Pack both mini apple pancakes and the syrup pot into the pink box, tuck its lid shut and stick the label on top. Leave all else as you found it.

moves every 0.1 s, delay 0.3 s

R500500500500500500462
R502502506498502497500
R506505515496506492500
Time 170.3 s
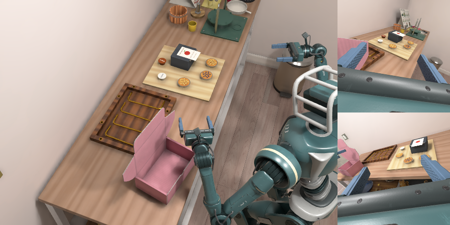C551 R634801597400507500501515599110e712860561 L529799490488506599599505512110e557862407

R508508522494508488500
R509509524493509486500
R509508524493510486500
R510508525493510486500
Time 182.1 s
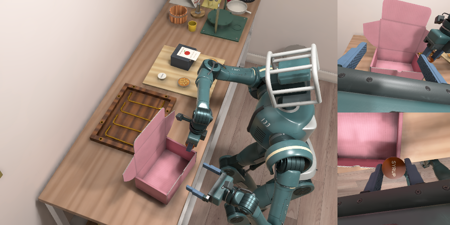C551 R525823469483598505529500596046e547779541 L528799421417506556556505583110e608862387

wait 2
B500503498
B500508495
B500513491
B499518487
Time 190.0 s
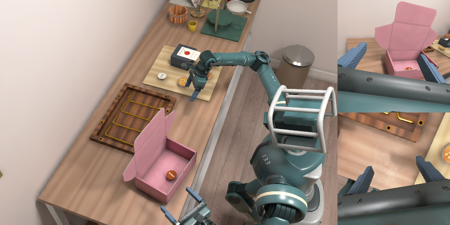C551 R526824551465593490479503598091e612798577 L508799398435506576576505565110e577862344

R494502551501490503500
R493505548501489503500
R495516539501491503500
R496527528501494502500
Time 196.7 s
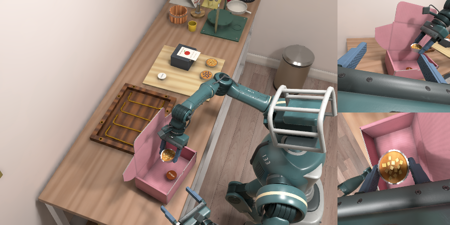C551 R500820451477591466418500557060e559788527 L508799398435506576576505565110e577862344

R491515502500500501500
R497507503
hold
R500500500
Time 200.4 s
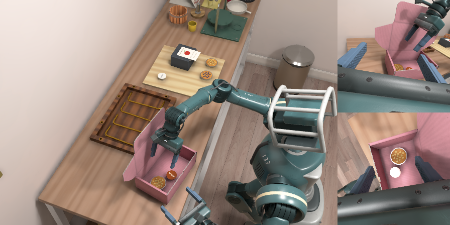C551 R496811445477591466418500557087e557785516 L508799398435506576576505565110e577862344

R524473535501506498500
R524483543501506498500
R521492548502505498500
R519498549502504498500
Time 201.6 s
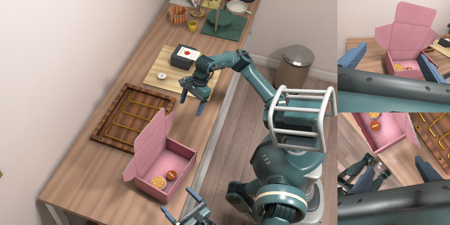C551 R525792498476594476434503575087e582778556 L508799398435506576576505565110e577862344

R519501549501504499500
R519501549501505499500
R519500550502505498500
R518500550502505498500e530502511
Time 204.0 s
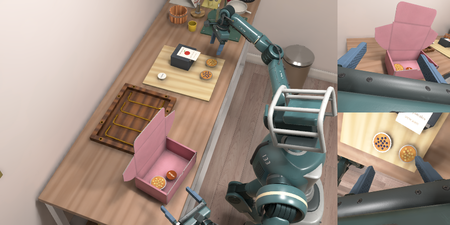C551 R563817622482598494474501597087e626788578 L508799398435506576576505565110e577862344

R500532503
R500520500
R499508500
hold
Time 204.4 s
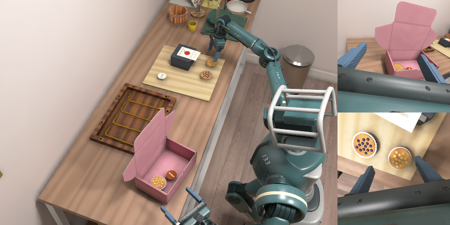C551 R562835628484599496477500597087e623793578 L508799398435506576576505565110e577862344

hold
hold
R501510505
R502521510
R502526509
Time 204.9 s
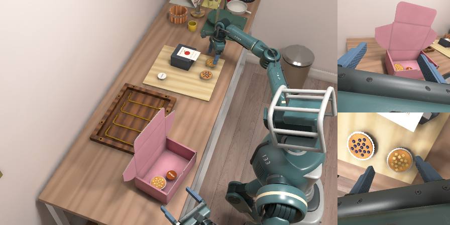C551 R562839628483599496478500597087e625795579 L508799398435506576576505565110e577862344

R501525505
R501522502
R500518500
R500511500
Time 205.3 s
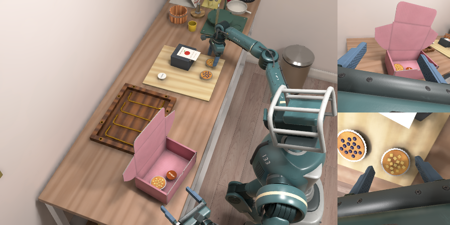C551 R562846631483599496477500597087e623797579 L508799398435506576576505565110e577862344

hold
hold
hold
R500500500500501500473
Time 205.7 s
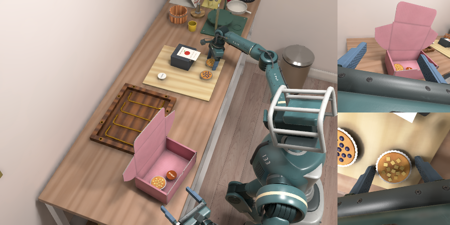C551 R562853632483599496477500597087e623799579 L508799398435506576576505565110e577862344

R499499500
hold
R499498500
R500496500
R501493501
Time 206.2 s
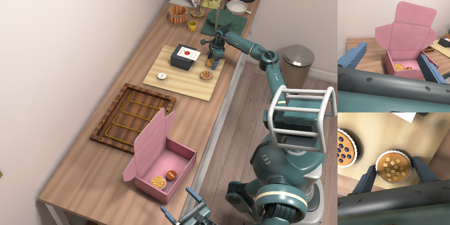C551 R562853632483599497478499598074e624799579 L508799398435506576576505565110e577862344

R501479500
R499467499
R499459499500499500500e493483497
R498455496
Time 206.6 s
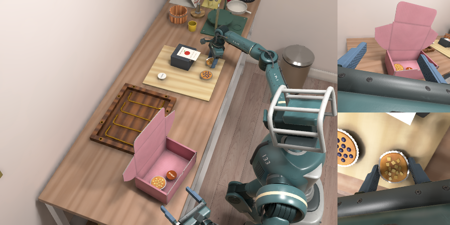C551 R562851632483599497478500598060e623799579 L508799398435506576576505565110e577862344

R496456486500498500500
R492463473500497500500
R489477462500495499500
R486488454500494499500
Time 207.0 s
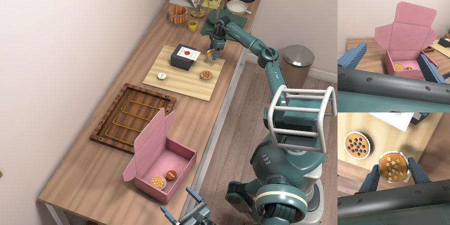C551 R562834631483598496477500597060e621793578 L508799398435506576576505565110e577862344

R485496451500493500500
R484499449499493500500
R484500449499493500500
R484500448499493500500e502497499
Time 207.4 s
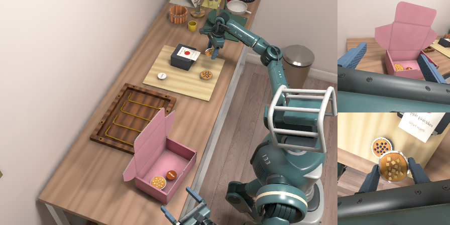C551 R557823616484599496471499596060e626791578 L508799398435506576576505565110e577862344

R485499449499494500500
R484499448499493500500
R484500449499493500500
R485499449499493500500
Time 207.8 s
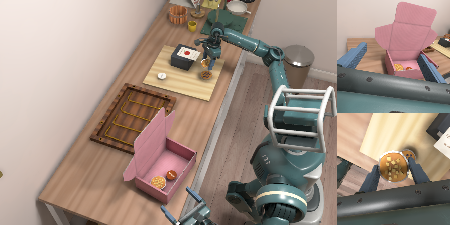C551 R550823594484599494461499592060e628792578 L508799398435506576576505565110e577862344

R485499451500493500500e486488496
R485499451500493500500e483485494
R485499451499494500500
R485499452499494500500
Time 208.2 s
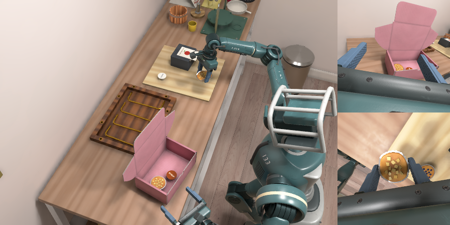C551 R543822571485599492452500588060e624789578 L508799398435506576576505565110e577862344

R485499452500493500500
R486499452500493500500
R486499453499494500500e475485487
R486499453499494500500e474483484
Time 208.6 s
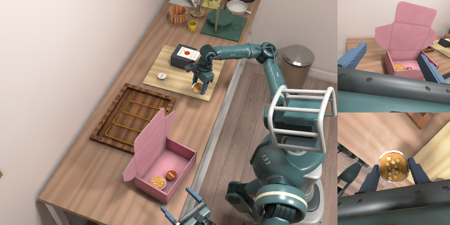C551 R537822549486599491443500582060e615783575 L508799398435506576576505565110e576862344

R485498454500493501500
R485499454500493501500
R486499454499493500500
R486499454499493500500
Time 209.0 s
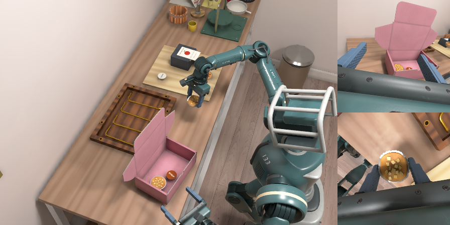C551 R530821528487599489436500576060e604776569 L508799398435506576576505565110e577862344

R485499454500493500500
R486499454500494500500e472490471
R486499454500494500500e474491470
R486498454500493501500e474494468
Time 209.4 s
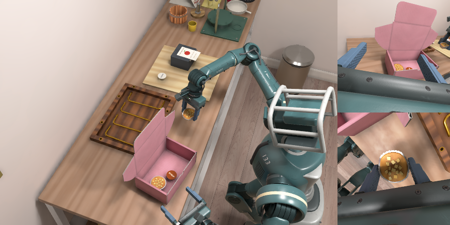C551 R524821508488599488428500569060e591772560 L508799398435506576576505565110e577862344

R486499454499493500500e475497467
R486500456499494500500
R485504460500494501500
R484510467500495501500
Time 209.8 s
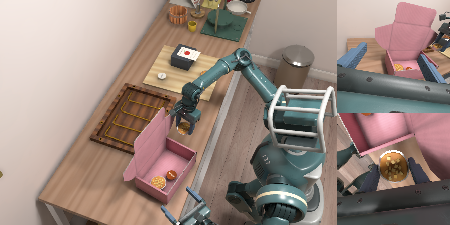C551 R518820487490599487421500561060e579768546 L508799398435506576576505565110e577862344

R486516484500497500500
R490518498
R495512504
R498504502
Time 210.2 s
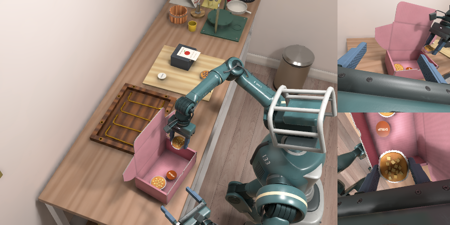C551 R511822470491599486416500554060e569769532 L508799398435506576576505565110e577862344

hold
hold
R498512496
R496525492
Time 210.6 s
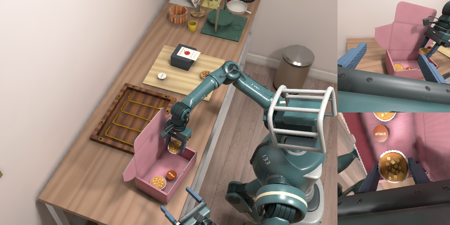C551 R508827469491599486415500553060e567772531 L508799398435506576576505565110e577862344

R497536493
R499540497
R500539499e494514501
R499532500e496510500
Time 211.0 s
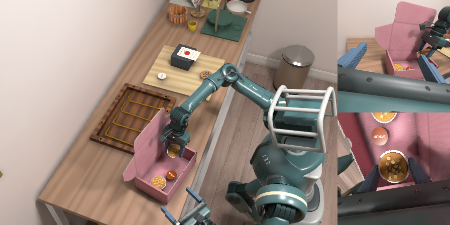C551 R507835467491599486415500553060e565775530 L508800398435506576576505565110e577862344

R500525500
R500516500
R500507500
R500502500
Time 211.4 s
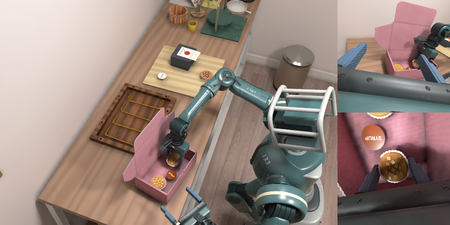C551 R507851467491599486415500553060e562781529 L508800398435506576576505565110e577862344

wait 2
R500500500500500500521 L500500500500500500460
L500500500500500500460
L500500500500500500460
L500500500500500500460
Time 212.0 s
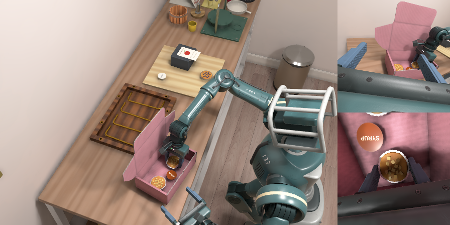C551 R507854467491599486415500553060e561783529 L508799398435506576576505565110e577862344

L500500500500500500460
L500500500500500500460
L500500500500500500461
hold
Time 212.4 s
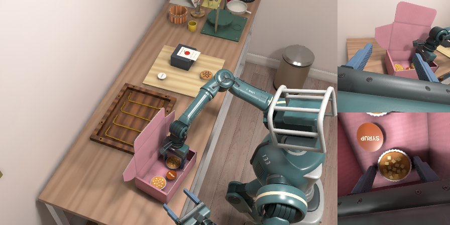C551 R507854467491599486415500553081e561783529 L508799398435506576576505565083e577862344

hold
hold
hold
hold
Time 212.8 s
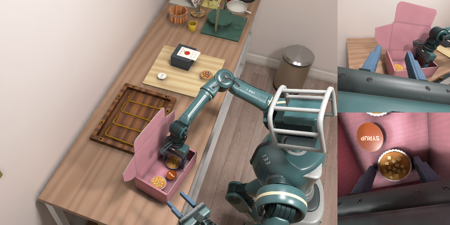C551 R507854467491599486415500553081e561783529 L508799398435506576576505565047e577862344

R500493500 L497499502497502499500
R500480500 L493498506492506498500
R500466500 L490498508488509496500
R500457500 L488497508486511496500
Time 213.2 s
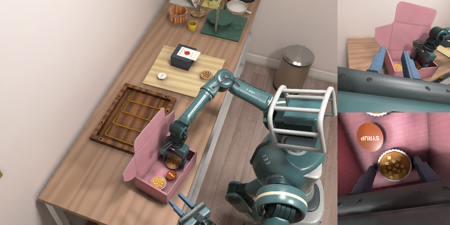C551 R507854467491599486415500553081e561783529 L508799398435506576576505565035e577862344

R501453502 L487497508485511496500
R503452504499499500500 L488497508485510496500
R506452508498498501500 L488497507486510496500
R511453513498497501500 L488497507486511496500
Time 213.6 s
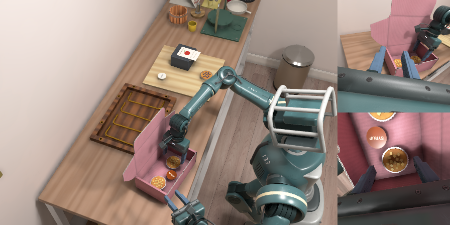C551 R507840467491599486415500553081e563778529 L504798401445522581584511553035e568850337

R516456518497495501500e520483518 L488497507485511495500
R519457522496494501500 L488496507485510496500
R519459524496494501500 L488496508486510496500
R518459526496494502500 L487496508486511496500
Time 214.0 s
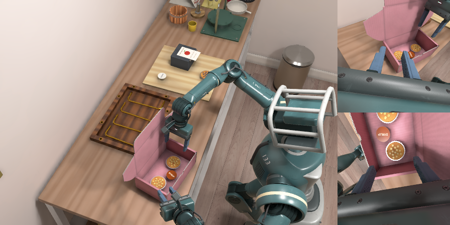C551 R510819470490598483414500551081e569770533 L498797405461543582592515536035e558834335

R511461529495493502500 L487496507486511496500e476467521
R501465533494492502500 L488496506486510496500e482464517
R487476534494492502500 L488496505486510496500e485463517
R471490534495492502500e498504501 L488496506485510496500e487461520
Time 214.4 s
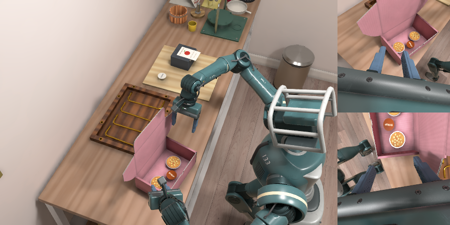C551 R518800481489597476410501543081e579765543 L493796408478563575598515516035e544821344

R461501531496493502500e482511490 L487496506485511496500e488460523
R457506527496494502500e475516482 L487496505486511496500e490460527
R461510522496495501500e475514477 L488496504487510496500e492461528
R470507516498496501500 L489495504488509497500e497460528
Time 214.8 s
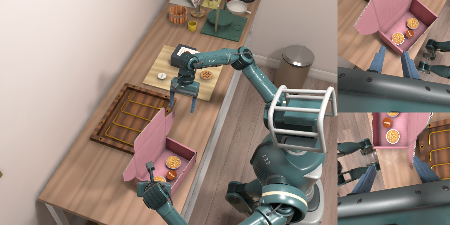C551 R513790496490594467405501532081e581766546 L487794411494579561599510498035e537805352

R481504510499498501500 L492496502491506498500e501468521
R492502504500499501500 L496498500e502484509
R498501500
hold
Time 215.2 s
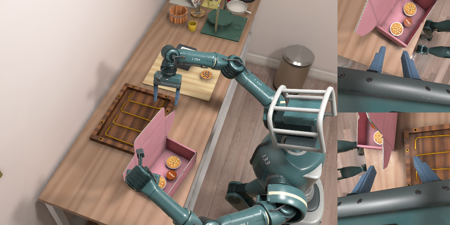C551 R497792506491592461403501524081e570772537 L482792413508590544598501480035e534787364

hold
B500501499
B500505494
B500511488
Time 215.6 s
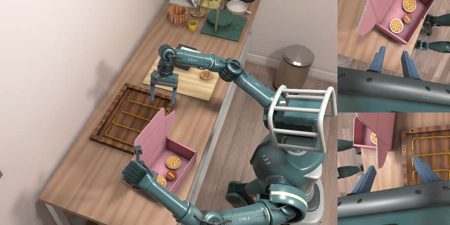C551 R495793507491591461403500523081e569772535 L481792413509591540598500478035e534783367

B499517483
B499522478
B499527472
B500530469
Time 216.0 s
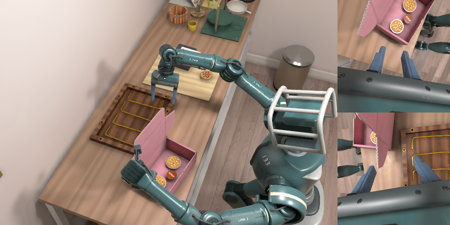C551 R496793507490591461403500525081e570772534 L480792414510591540597500477035e532783366

B500533466
B500535464
B499536463
B499534464
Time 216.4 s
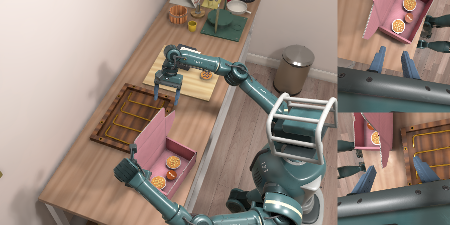C551 R499793507487591462405500532081e575772528 L476792415513591539595500469035e524783363

B500533465
B500531467
B500529470
B499525475
